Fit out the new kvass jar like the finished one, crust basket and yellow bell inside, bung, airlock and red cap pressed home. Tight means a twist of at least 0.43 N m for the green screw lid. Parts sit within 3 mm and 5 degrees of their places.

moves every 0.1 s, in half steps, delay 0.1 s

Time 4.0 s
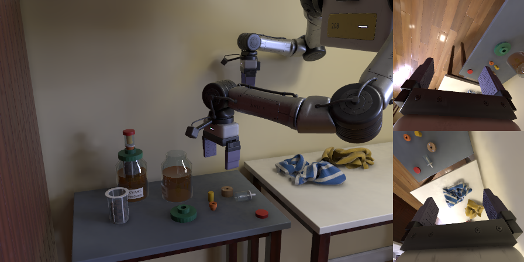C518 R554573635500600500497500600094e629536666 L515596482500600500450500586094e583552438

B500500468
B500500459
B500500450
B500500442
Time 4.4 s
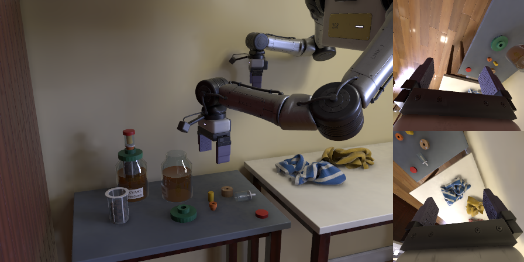C518 R567573644500600500509500600094e645536666 L509596497500600500460500592094e572552445

B500500435
B500500429
B500500425
B500500422
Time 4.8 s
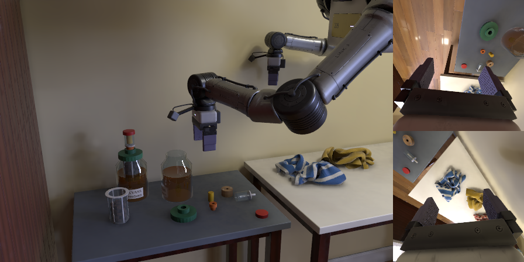C518 R591573656500600500529500596094e672536661 L504596523500600500480500598094e555552459

B500500420
B500500419
B500500421
B500500424
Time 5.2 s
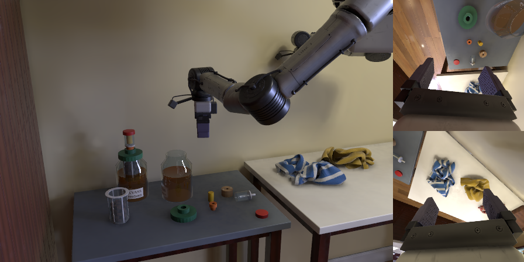C518 R621573662500600500551500586094e701536648 L505596555500600500504500600094e539552481

B500500427
B500500432
B500500439
B500500447
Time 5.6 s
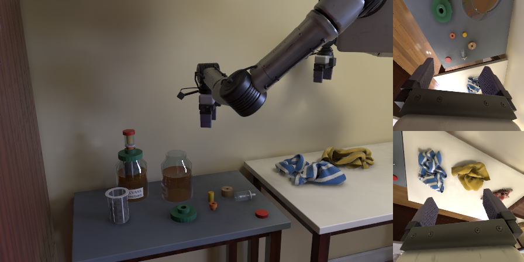C518 R647573662500600500568500574094e722536632 L512596581500600500524500597094e529552501

B500500455
B500500464
B500500475
B500500485
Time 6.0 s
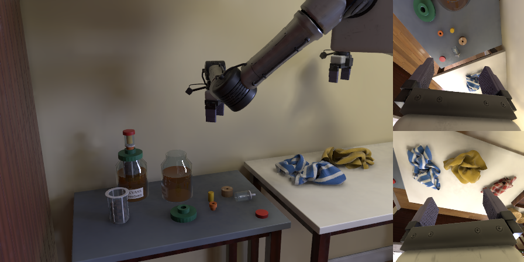C518 R661573660500600500575500566094e732536621 L518596594500600500535500594094e526552513

hold
hold
hold
hold
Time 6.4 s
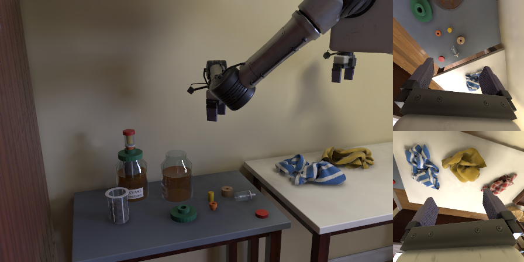C518 R662573660500600500576500565094e733536620 L518596595500600500536500593094e526552514

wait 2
R500506500e500506500 L500506500e500506500
R500516500e500516500 L500516500e500516500
R500528500e500528500 L500528500e500528500
R500536500e500538500 L500536500e500536500
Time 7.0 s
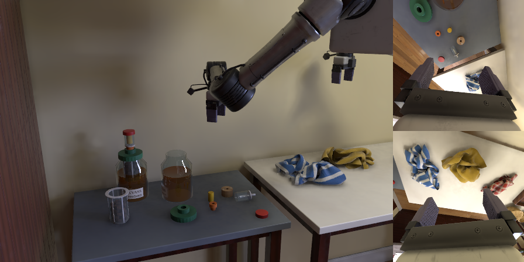C518 R662576660500600500576500565094e733539620 L518598595500600500536500593094e526555514

R500544500e500542498 L500544500e500542500
R500552500e500544498 L500552500e502544500
R500552500e500544498 L500552500e502544500
R500544498e500542498 L500544500e502544500
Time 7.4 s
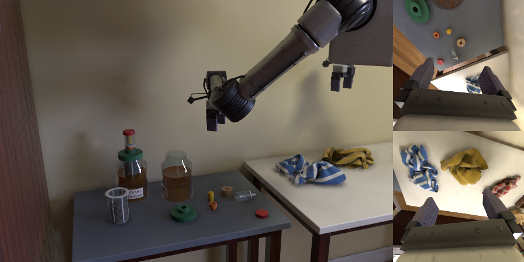C518 R662586660500600500576500565094e733549620 L518609595500600500536500593094e527564514

R500540500e500540500 L500540500e500542500
R500538500e500540500 L500538500e500540500
R500540500e500540500 L500540500e500540500
R500538500e500540500 L500538500e500540500
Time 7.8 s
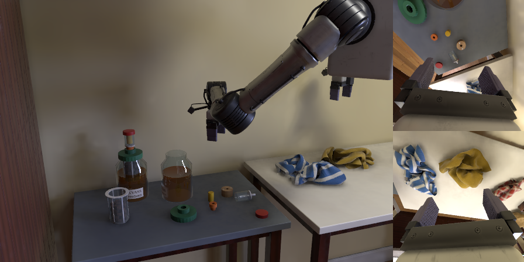C518 R662595660500600500576500565094e733558620 L518618595500600500536500593094e527573514

R500542500e500540500 L500540500e500540500
R500540500e500540500 L500540500e500540500
R500538500e500540500 L500538500e500540500
R500536500e500540500 L500536500e498540500
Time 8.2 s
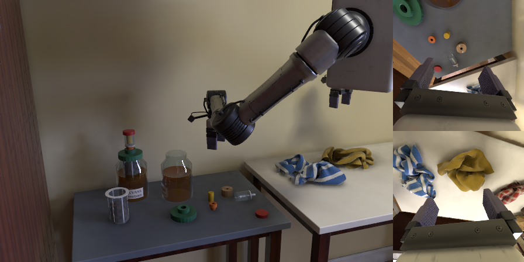C518 R662604660500600500576500565094e733566620 L518626595500600500536500593094e527582514

R500538500e500540500 L500538500e498540500
R500542500e500540500 L500542500e500542500
R500542500e500540500 L500542500e500542500
R500540500e500540500 L500540500e500542500
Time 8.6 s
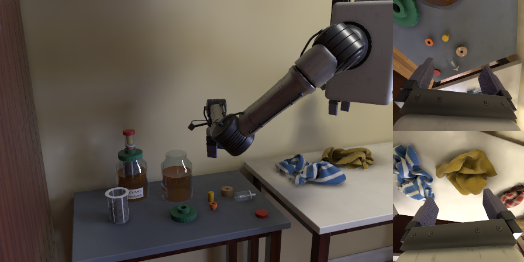C518 R662613660500600500576500565094e733575620 L518635595500600500536500593094e527591514

R500540500e500540500 L500542500e500540500
R500540500e500540500 L500542500e500540500
R500540500e500540500 L500538500e498540500
R500540500e500542500 L500538500e500540500
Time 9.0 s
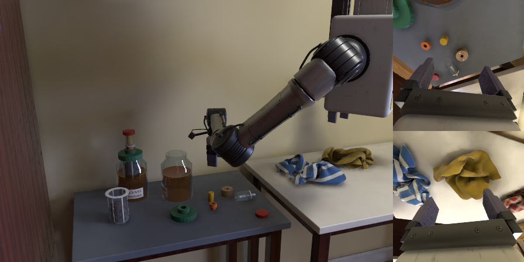C518 R662621660500600500576500565094e733584620 L518644595500600500536500593094e527600514

R500538500e500540500 L500538500e500540500
R500532500e500538502 L500534500e498538500
R500522500e500532502 L500522500e496532501
R500512500e500518502 L500510500e498518500
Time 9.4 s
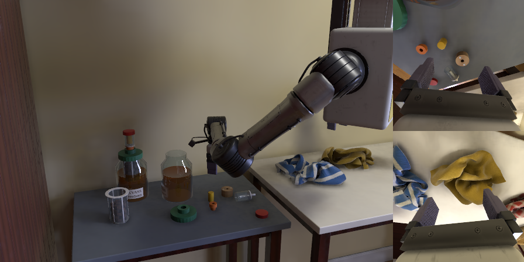C518 R662629660500600500576500565094e733592620 L518651595500600500536500593094e526608514

hold
hold
hold
hold
L497502496
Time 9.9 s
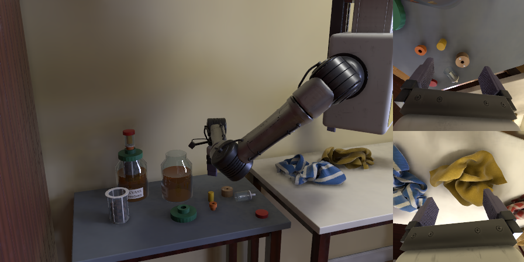C518 R662630660500600500576500565094e733592620 L518652595500600500536500593094e526608514

L482498473500500502500
L467494446501500506500
L450494422504500507500
L442492414504502507500
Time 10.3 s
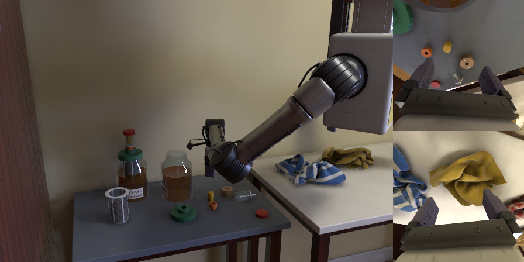C518 R662630660500600500576500565094e733592620 L513651587497600500536501593094e523608503

L434492413504502507500
L428490417504500509500e477474417
L425492421504500509500
L420492424502502510500
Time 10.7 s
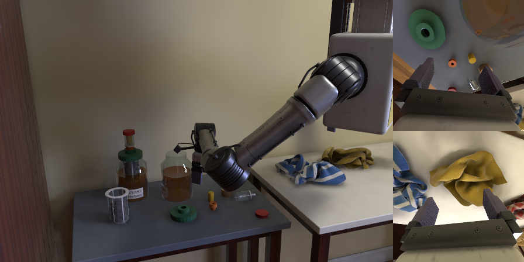C518 R662630660500600500576500565094e733592620 L499649569491600504537500593094e519603485

R500500500 L415494431504502509500
L408492439504500509500
L402494448504500509500
L400494457504502509500
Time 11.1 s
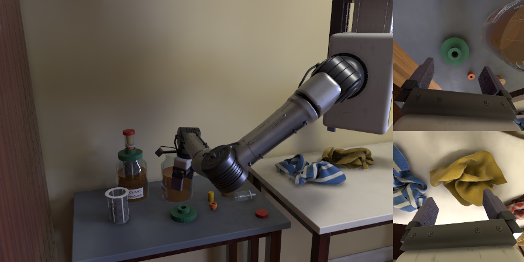C518 R662630659500600500576500565094e733592620 L480648554484599506538500593094e516597475

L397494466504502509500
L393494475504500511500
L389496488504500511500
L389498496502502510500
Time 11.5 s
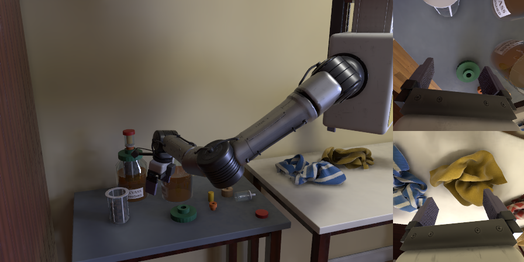C518 R662630659500600500576500565094e733592620 L457646547477597510538500592094e513594477

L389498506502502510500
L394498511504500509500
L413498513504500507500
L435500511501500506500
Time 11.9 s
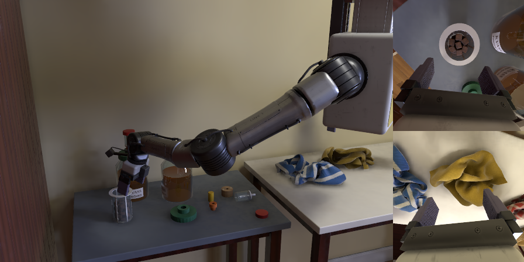C518 R662630660500600500576500565094e733592620 L434646548471595512539500592094e509589493

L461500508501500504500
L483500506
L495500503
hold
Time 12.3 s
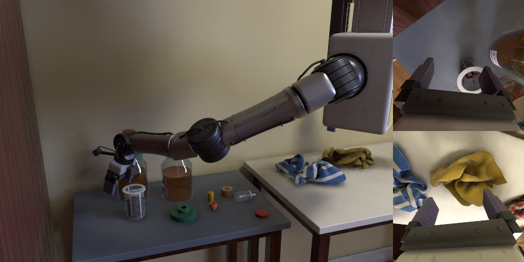C518 R662630660500600500576500565094e733592620 L426646549470594513539500592094e508586500

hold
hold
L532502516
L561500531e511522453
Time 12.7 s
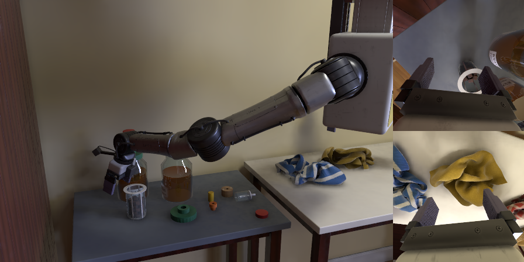C518 R662630660500600500576500565094e733592620 L427646550469594513539500592094e508588498

L569500531e509520455
L556500525e508514470
L534500518
L516498509
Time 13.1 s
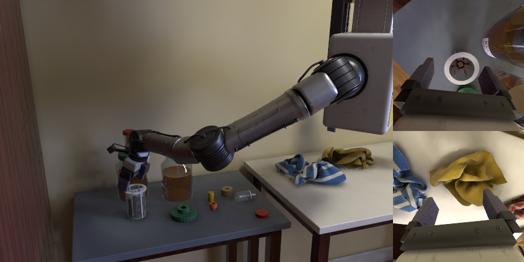C518 R662630660500600500576500565094e733593620 L440646556469594513539501592094e510591491

hold
hold
hold
hold
L500516500
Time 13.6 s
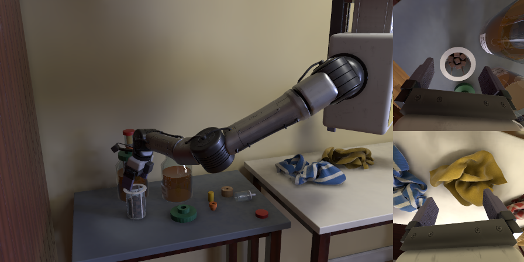C518 R662630660500600500576500565094e733593620 L441646557469594513539500592094e510591491

L500530500
L502536500
L502530502500500500486
L500520500
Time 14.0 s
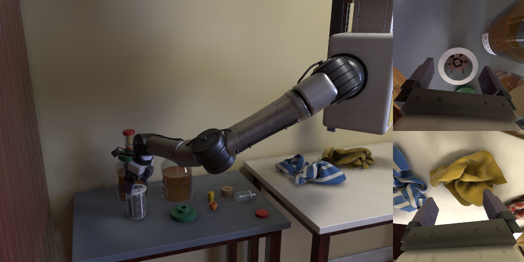C518 R662630660500600500576500565094e733593620 L441652557470594513539500592094e511593493

hold
L500502500
hold
hold
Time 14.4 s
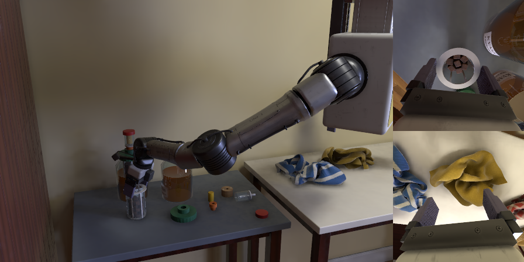C518 R662630660500600500576500565094e733593620 L441653556469594513539500592084e512594494

L503462504500500500495
L507424507
L508410509
L511416514
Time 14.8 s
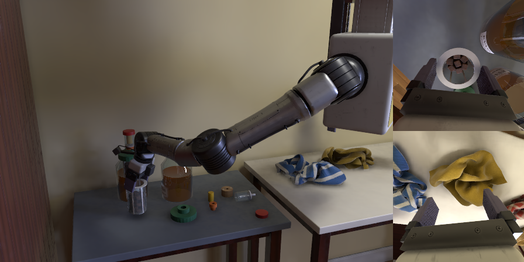C518 R662630660500600500576500565094e733593620 L442643557469594512539501592084e510590490

L518412521
L526402527
L531400533e484466501
L536404538
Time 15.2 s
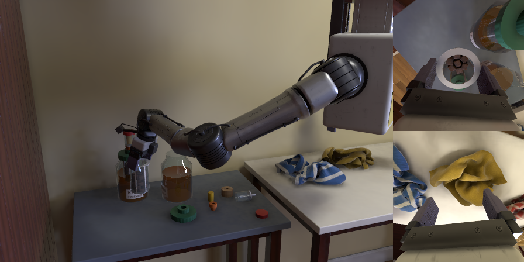C518 R662630660500600500576500565094e733592620 L447624562469594512539501592084e507585489

L544412546
L552422555
L559436562
L567452568
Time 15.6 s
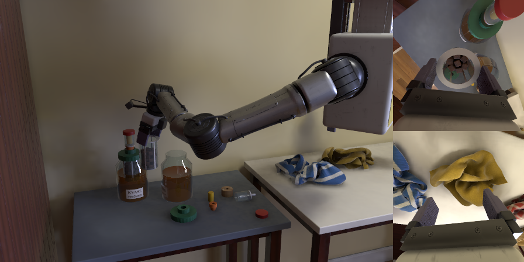C518 R662630660500600500576500565094e733592620 L457606573469594512539501592084e505580496

L571474571
L572490573
L562500563e509504547
L546506548e507502535
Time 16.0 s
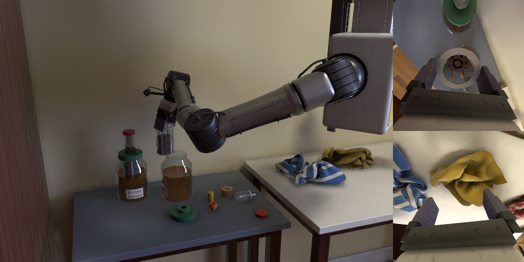C518 R662630660500600500576500565094e733592620 L472601588469594512539501592084e506581508

L528506529
L518504517
L508502509
L505502505
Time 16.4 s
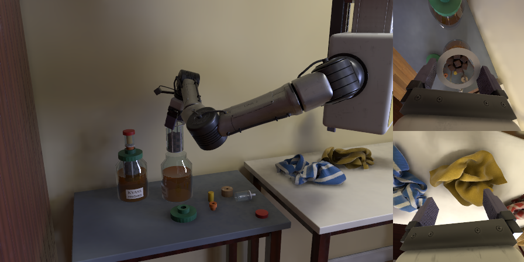C518 R662630660500600500576500565094e733592620 L478602594469594512539501592084e507581511

hold
hold
hold
L496518499
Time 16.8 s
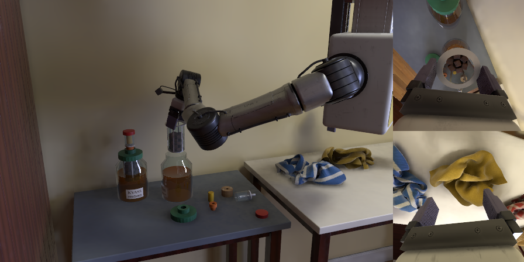C518 R662630660500600500576500565094e733592620 L478602594469594512539501592084e507582511

L494540499
L498560498
L500570500
L500578500
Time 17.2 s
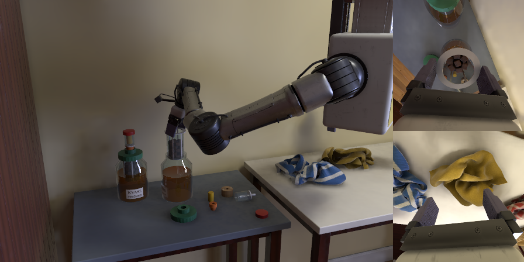C518 R662630660500600500576500565094e733592620 L478614594469594512539501592084e510587510

L500578500
L500568500
L500556500
L500538500
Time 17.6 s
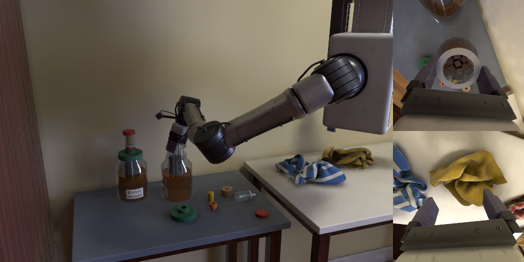C518 R662630660500600500576500565094e733592620 L478629594469594512539501592084e513593510

L500524500500500500510
L500508500500500500506
hold
L500500498
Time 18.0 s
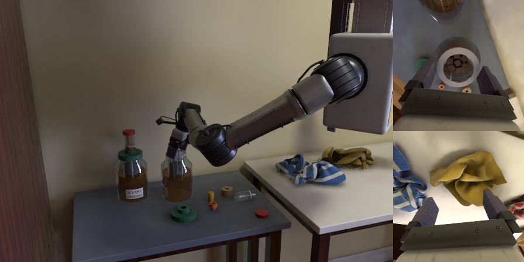C518 R662630660500600500576500565094e733592620 L477632594469594512539501592094e514594510

hold
hold
hold
hold
R462496495505492503500 L502472491500498500500
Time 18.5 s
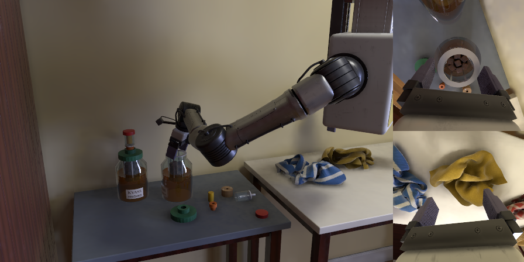C518 R662630660500600500576500565094e733592620 L478632594469594512539501592090e514594510

R425492493508482509500 L504448479500496498500e484480481
R398488490511474512500 L502450461499490496500e483482467
R387486488511472512500 L505472442496484493474
R387486486511472512500 L515498423496478489500
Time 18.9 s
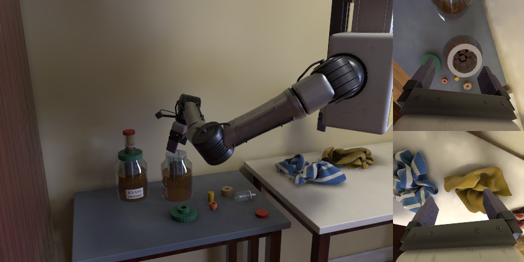C518 R643628657492600506564500577094e724595634 L479623586471595509532500595090e511591503

R385486486511472514500 L518514415497472486500
R385488486509472516500e416528560 L516532417497468484500
R383488485507472517500e407538547 L514550426497468484500
R382488483507472517500e401544536 L512568438497468484500
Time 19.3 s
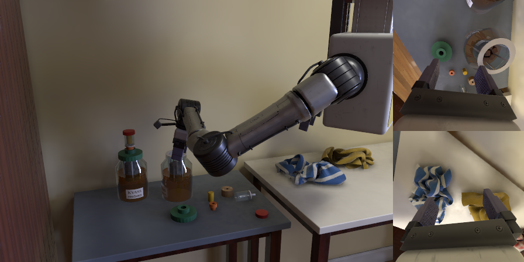C518 R618625654480597511547500588094e707600648 L482630569481598502511500599065e513596490

R384490482507472517500e398546522 L510578449499470484500
R384492482506470517500 L510588457501470485500
R382494481504470518500 L509594464501470485500
R383496479504470518500 L509598472501472485500
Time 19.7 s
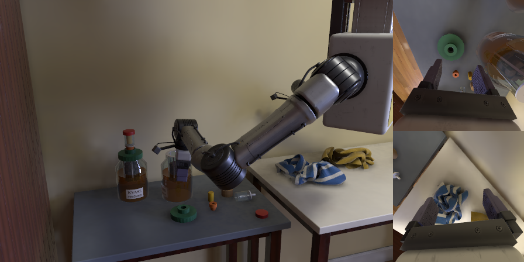C518 R593623650466594509527500596094e685609652 L484648559492600499488500599064e519603484

R385498478504470518500 L506594478502474487500
R400500479504474518500 L505576485502480491500
R421500481501480514500 L504554491503486493500
R455500489500488508500 L503530493
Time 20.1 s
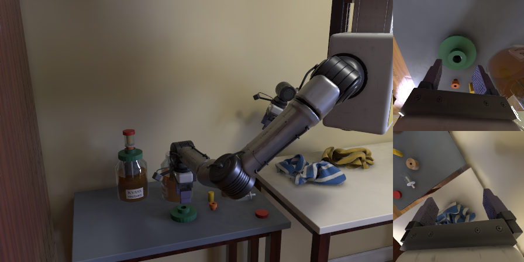C518 R572623646455589504508500600094e668614651 L486665555500600500473500596064e524609484

L502512498500498500500
L500504500500498500500
hold
hold
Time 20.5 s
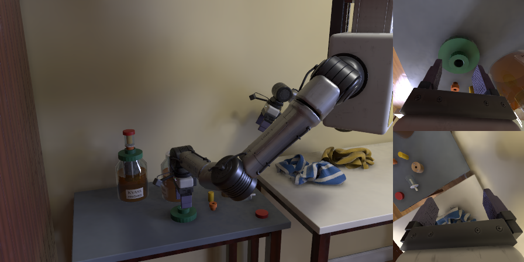C518 R570623646453588503506500600094e667614651 L486667555500600500471500596064e525609484

R498500500
L500502500
L500514500e498498502
L500526500
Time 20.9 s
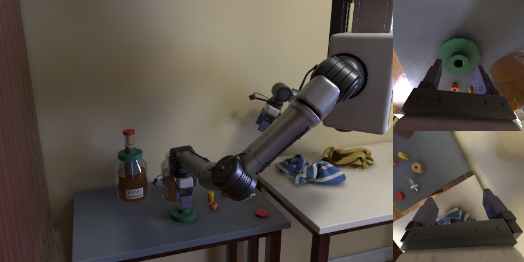C518 R570623646453588503506500600094e666614651 L486668555500600500471500596064e525609484

L498530500
L498530500500500500460
L498520498500500500460
L500510498500500500460
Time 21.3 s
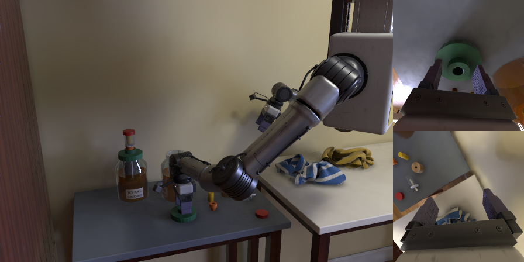C518 R570623646453588503506500600094e666614651 L485673555500600500471500596059e526610486

L500504500500500500460
L500500500500500500460
L500500500500500500490
L500500500500500500490
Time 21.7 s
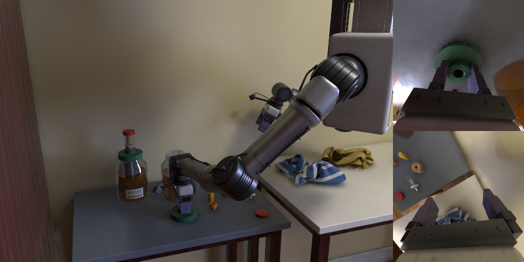C518 R570623646453588503506500600094e666614651 L485674555500600500471500596043e526611486

L500500500500500500490
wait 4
R459504490501488506500 L500462500500496500500
R416506478501478514500 L500424500500488500500
R392508471500472518500 L494410499500482502500
R392510469498470519500 L496414501500476500500
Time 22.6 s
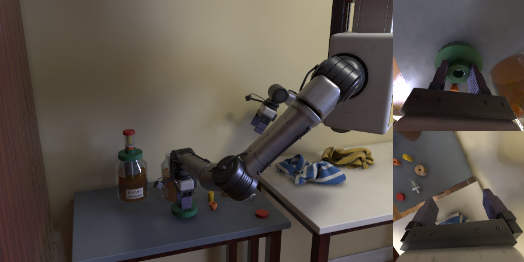C518 R559624643448585498496500600094e656616649 L485664555500600500465500594043e524608483

R396514468498470519500 L501412504500470498500
R398518468498470519500 L500402508500466500500e480478500
R397522464496470519500 L496398511500464500500e477476507
R398526461493470518500 L496402513500464500500e478476515
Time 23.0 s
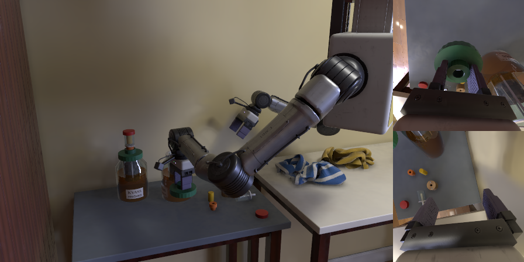C518 R536627636439577483473500596094e640617645 L485644556500600500445500584043e520604483

R404532458493470518500 L496410519500464498500e469462517
R408538457493472518500 L495416526500464498500e458444517
R411546455491472518500 L493424534500464500500e458442525
R417550451491470516500 L491436545500464500500e462444536
